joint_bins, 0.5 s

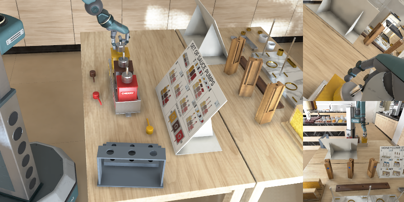R joints 59 37 119 -13 7, 352 -441 976, 7 3 -100, 43 -90 0, 25, tips -2 19 125, 32 73 126, 6 45 70. Torso joints 759. Base. Camera -874 -885 1723, 75 16 -64, 27 -96 7

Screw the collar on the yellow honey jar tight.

128 128 128 128 128 0 136 136 128 123 119 126 128 128 128 128 128 128 128
